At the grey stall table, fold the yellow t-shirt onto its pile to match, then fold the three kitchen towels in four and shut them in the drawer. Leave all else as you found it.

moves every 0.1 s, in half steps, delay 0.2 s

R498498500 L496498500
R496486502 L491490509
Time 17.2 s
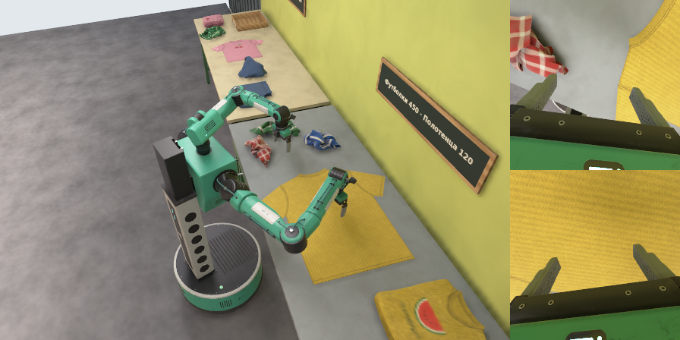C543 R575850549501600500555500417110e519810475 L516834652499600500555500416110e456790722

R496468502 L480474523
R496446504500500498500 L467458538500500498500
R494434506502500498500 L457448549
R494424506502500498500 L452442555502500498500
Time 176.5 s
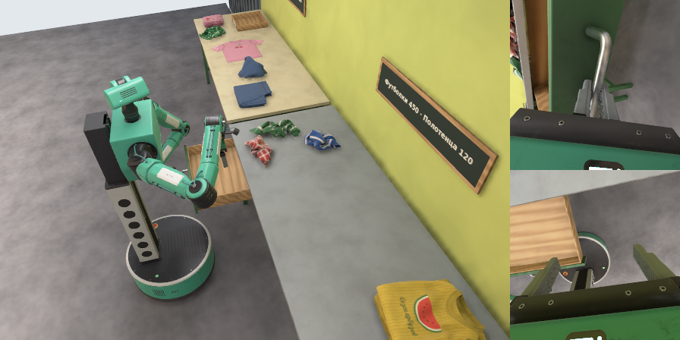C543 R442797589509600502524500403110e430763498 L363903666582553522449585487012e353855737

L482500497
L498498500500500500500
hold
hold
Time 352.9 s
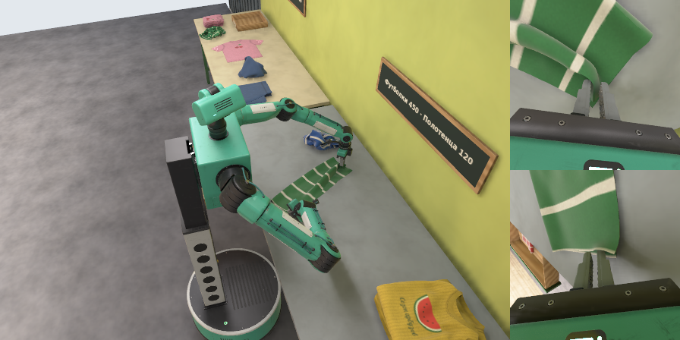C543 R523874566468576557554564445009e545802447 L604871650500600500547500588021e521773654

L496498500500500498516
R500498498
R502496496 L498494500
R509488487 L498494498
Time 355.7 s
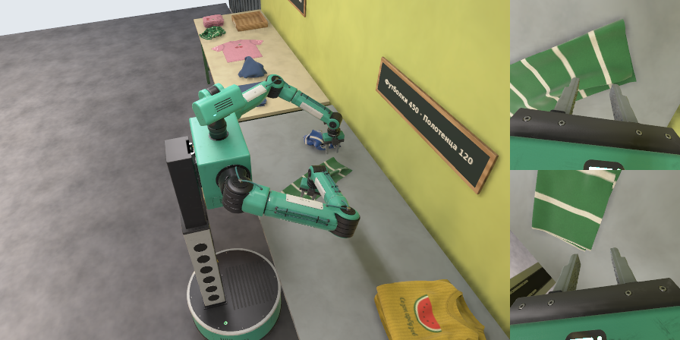C543 R544846564484597519596520479046e563771464 L586846648500600500599500513047e506750676

hold
R498498498 L498498498
hold
hold
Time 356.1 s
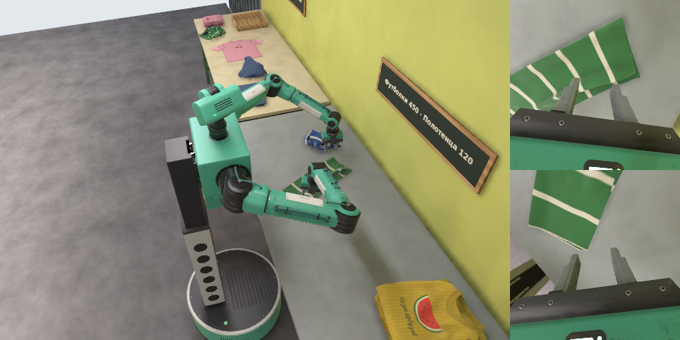C543 R546845565486598517597517483046e564770466 L585845648500600500600500506047e505750677

hold
R500500504502496500500 L490496501500508500500
R501502512502492498500 L482496503502516500500
R501504520502490498500 L476496506502524500500
R502504524500488496500 L472496508502530500500
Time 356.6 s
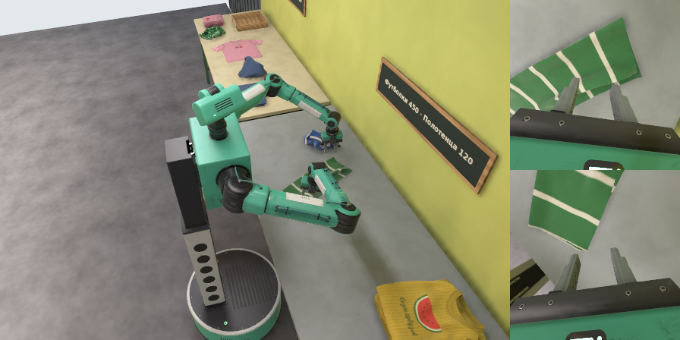C543 R546845566485597517597517485046e564770466 L584845648500600500600500502047e504750678

R504506526500486496500 L469496510502534500500e483492513
R504506526502486496500 L466494508502534498500
R504506526502486496500 L466494508502536498500
R504506528502486496500 L466496508502536500500
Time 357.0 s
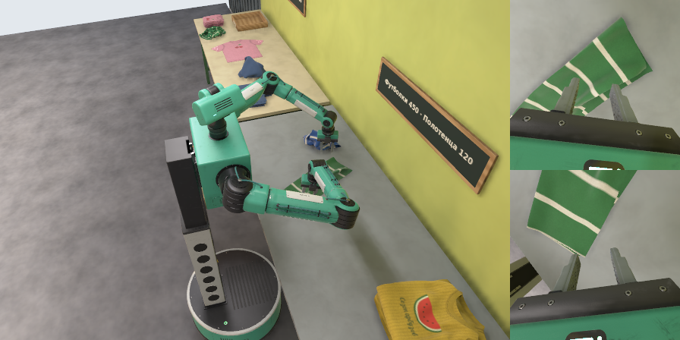C543 R547846571486598516599515493046e565770472 L578844650501600501598500481047e500749681

R504506528502484496500 L466494508502536500500
R504508528502484496500 L466494508502536500500
R504506528502484496500 L466494508502536500500
R504506528500486496500 L466496506502538500500e477492514
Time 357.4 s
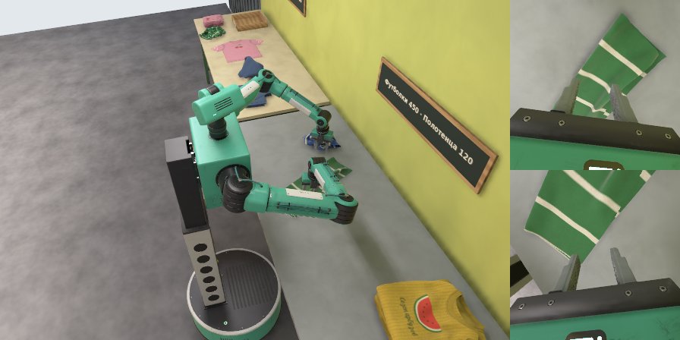C543 R548848577487598515599512504046e565771478 L572844652502600502590499456047e494747685

R504506528502486494500 L466496508502536500500
R506506528502486494500 L466496506502536500500
R504506528502484496500e498496534 L466494508502536500500
R504506526502484496500e496500536 L466494508502536500500
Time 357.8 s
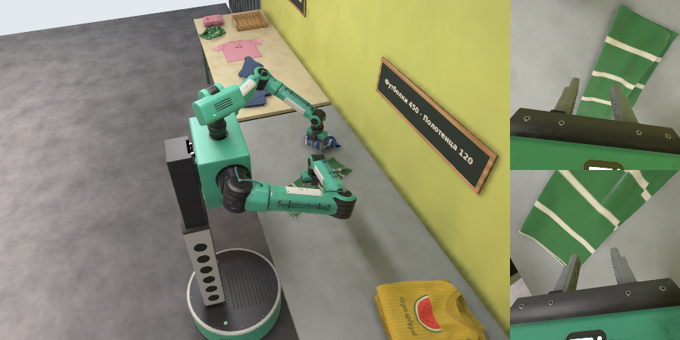C543 R549850584489598514598509515046e564772485 L565843655503600502575499434047e489746689

R504504528502486496500e496500534 L464496508502536500500
R504504528502486496500e494508532 L464496506502536500500
R506506528502486496500e494506534 L468496506502538500500
R506506526502484496500 L470496504502536498500
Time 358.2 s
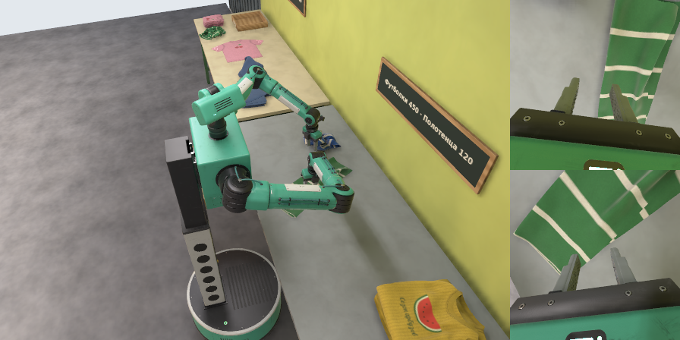C543 R550851590490599514596506526046e564772492 L558843657504600502555500417047e482745693

R506506528502484494500 L472500498502536498500
R504506528502486494500 L474504496500536498500
R504506528500486496500 L475506492500536498500
R504506528500486496500 L475506492500536498500e486502505
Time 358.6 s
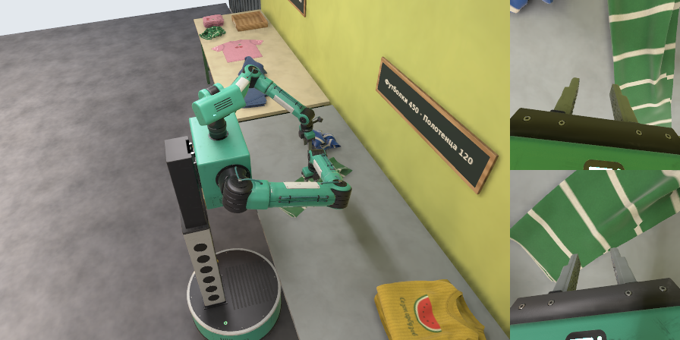C543 R552853596492599513593503537046e563773498 L552843658506600502531500405047e476745695

R504508530502484496500 L475504492500536498500e486498505
R502512530502484496500 L475504492500538498500e486502505
R502516532500486496500 L475506492500536496500e486500505
R500518534500486498500 L475508492500536496500e484504505
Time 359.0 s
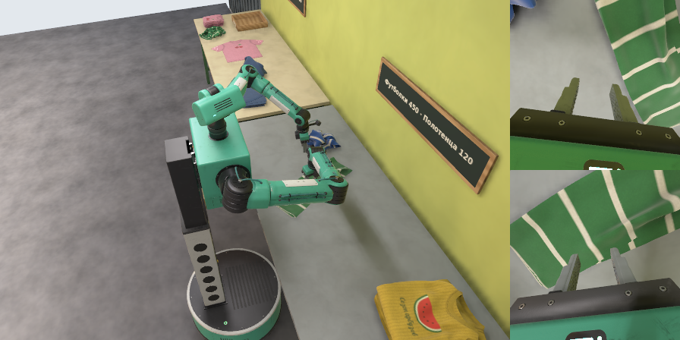C543 R553855602493599512589501547046e561774505 L548844657508600499505499400047e472746697

R500522536500486498500 L475506492500536498500
R500524534500486498500 L474506494500536498500e476518508
R500522534500486498500 L475502492500538498500e476522508
R500522534498486498500 L473506492500536498500
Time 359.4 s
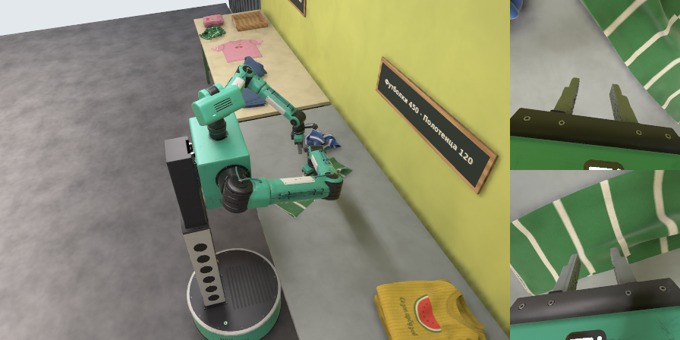C543 R553860610493599511583500555046e558777514 L543846655509600497479499402047e468746698

R500524532498486498500 L475506492500536498500
R500526530500486498500 L475506492500536496500
R502532524500488498500 L475506492500536496500
R501536516500492498500 L475506490500536498500
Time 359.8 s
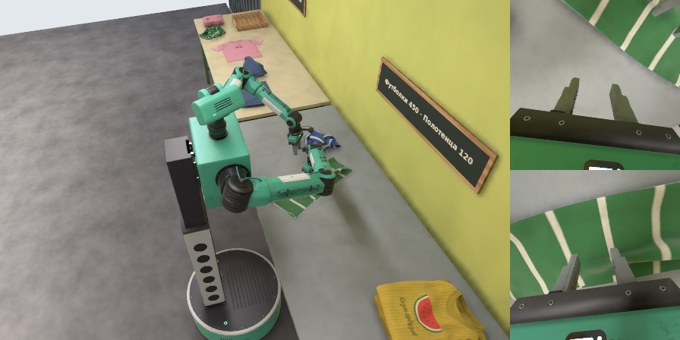C543 R554865617492599508577501564046e553780523 L538848655510599494454499411047e462749700

R502534506 L477504492500532498500
R504532498 L480502493500528498500
R504524496 L483502493502522498500
R504518494 L487502493502516500500
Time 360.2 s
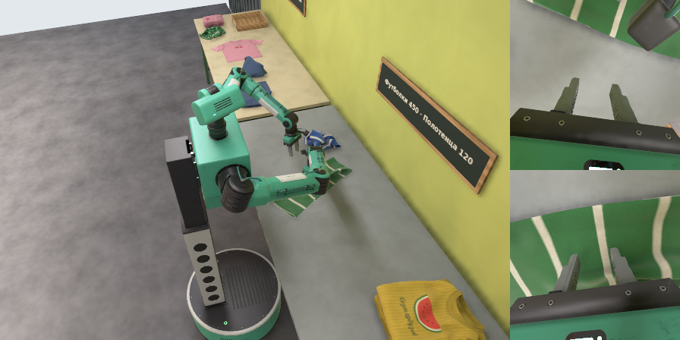C543 R555872621493599508574500567046e548785529 L533849653510599491433500425047e458750701

R507510489 L497504490500510500500
R513504483e504498494 L507506483
R518500477e509494487 L514510475
R524498470 L518514469
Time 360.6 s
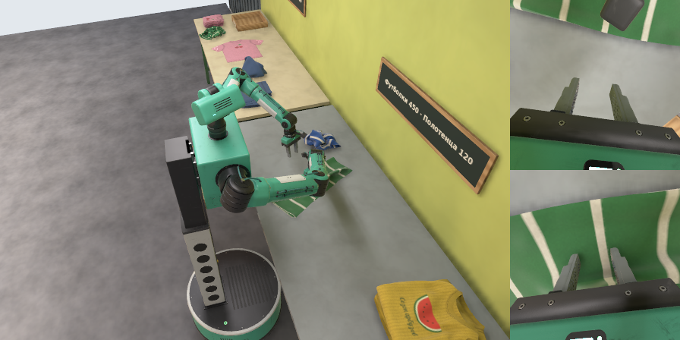C543 R556876619493599508574500567046e547788529 L532850652509599490426500433047e457751701

R526498468 L518516467e545504489
R526498468 L518514467e547502487
R524498468 L518512469
R526498466 L518514469
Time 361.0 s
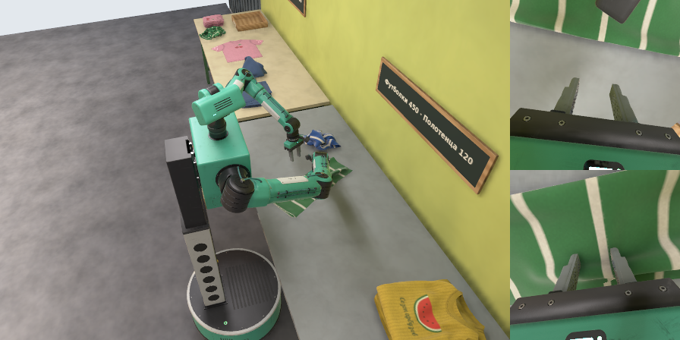C543 R561876614493599508574500567046e549787525 L536854646509599490426500433047e465751699

R522496470 L520514467
R520498475 L518514467
R513498483 L514510473
R507498487 L509506483
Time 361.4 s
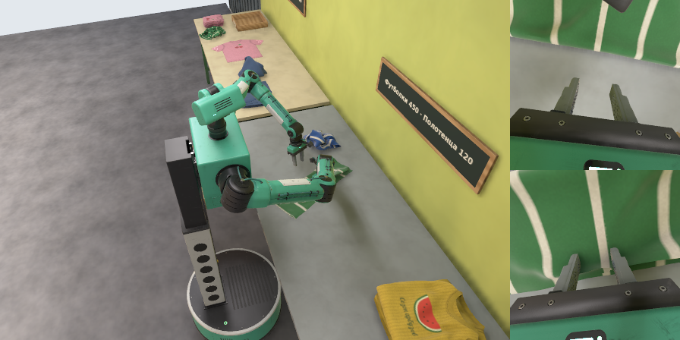C543 R566876608493599508574500567046e552786519 L540857640509599490426500433047e473753697

R502496494 L503502490
hold
hold
L498498498
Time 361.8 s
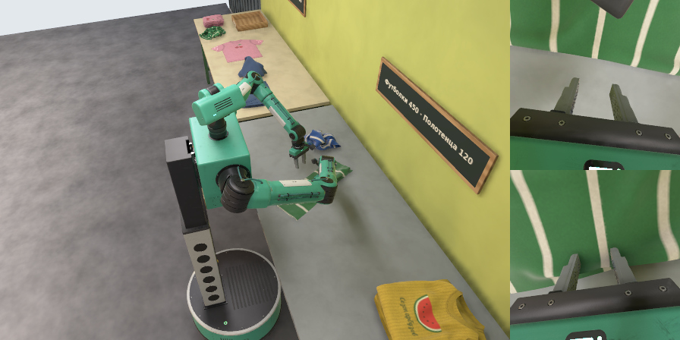C543 R568876606493599508574500567046e553786517 L542859637509599490426500433047e477754695

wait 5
R500498498 L511518481
R500500498502500500500 L522540468
R502500498 L527552462
R504500498502500502500 L526554468e550532471
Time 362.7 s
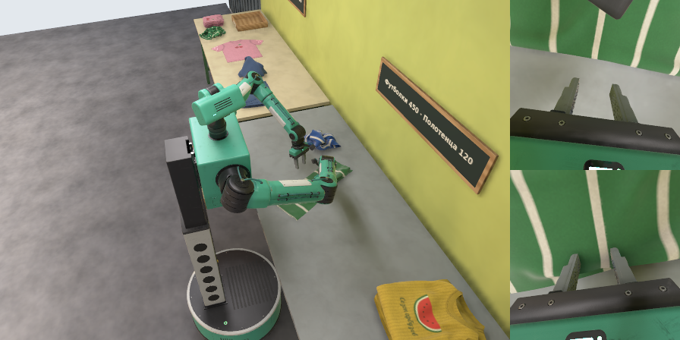C543 R568876606493599508574500567046e553786517 L542860636509599490426500433047e479755694

L514558477e540534473
L505558490e529534478
R498498498 L500538496e515524487
Le508510493
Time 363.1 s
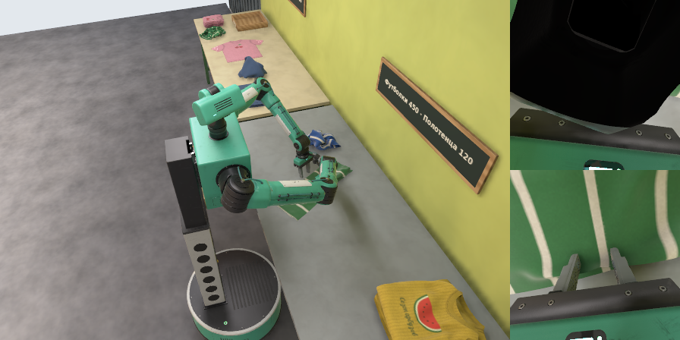C543 R569877606492599509574500567046e553787517 L547872630509599490426500433047e489762688

hold
hold
hold
hold
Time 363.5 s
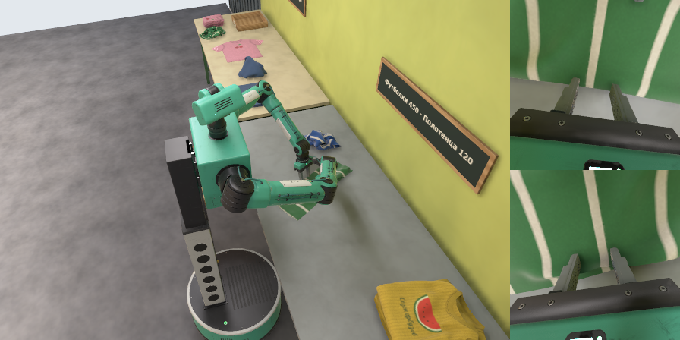C543 R569877606492599509574500567046e553787517 L548877629509599490426500433047e490765687

L498500498
R498500498 L498502498
R498504498 L498504498
R498506498 L500504496
R498504498 L500504496
R498504498 L500504498
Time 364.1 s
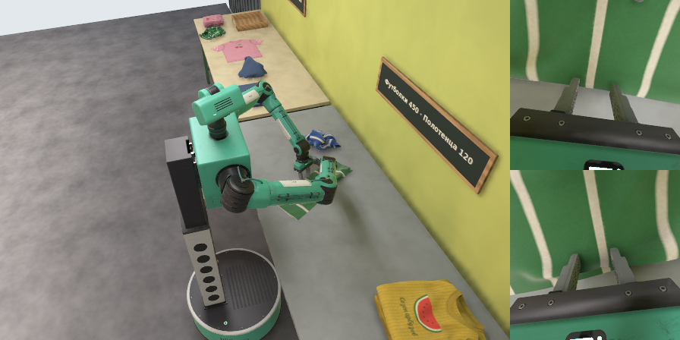C543 R569877606492599509574500567046e553787517 L548878629509599490426500433047e490765687

R498504498 L500504498
R498504498 L500504496
L500504496
L500504498
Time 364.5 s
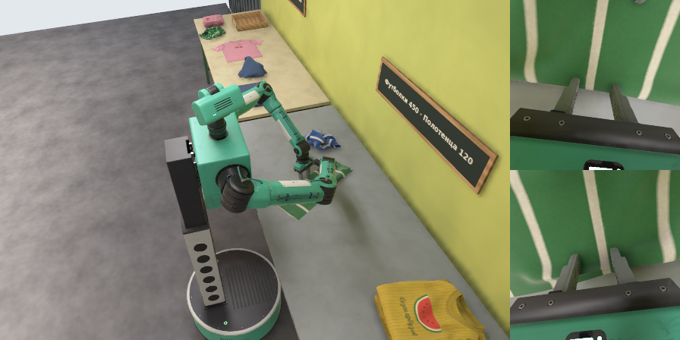C543 R569878607492599509574500567046e552788518 L548879629509599490426500433047e491766686

R498504496500500500495 L500504498500500500494
L498506498
hold
hold
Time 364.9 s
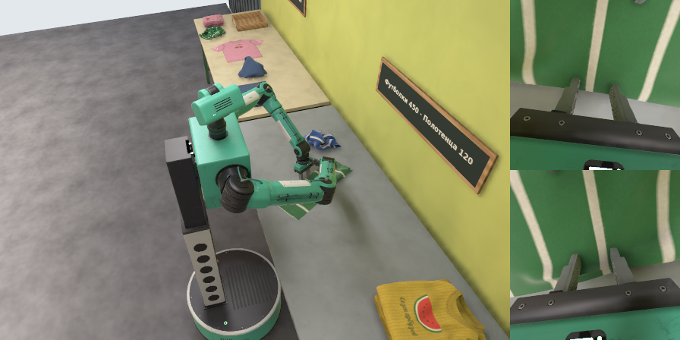C543 R569878607492599509574500567041e552788518 L548880629509599490426500433041e491767686

R500504498500500502495 L498504500500500500496
hold
R498506498500500500497 L498504500502500498497
R498504496500500500490
